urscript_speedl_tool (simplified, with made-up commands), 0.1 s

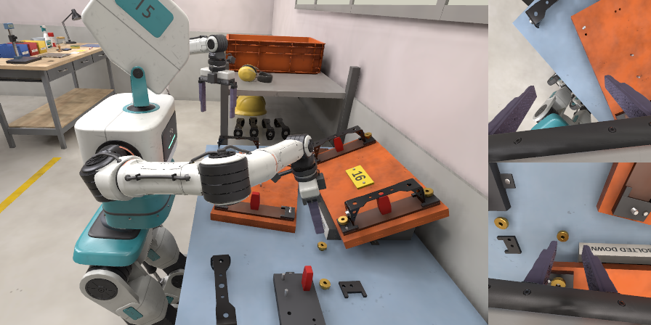R 242 561 683, 34 94 -3, 10 0 100, 47. L -93 388 1152, 0 100 0, 88 0 -47, 128. Base. Camera 1497, 2 47 88, 100 -4 0

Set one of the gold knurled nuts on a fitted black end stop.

right: speedl(in_tool([-0.010, -0.057, 0.058, -0.32, -0.14, -0.77]), a=5)
right: rq_move(162)
left: speedl(in_tool([0.000, 0.000, 0.000, 0.00, 0.00, 0.00]), a=5)
left: rq_move(0)
set_base([0.000, 0.000, 0.00])
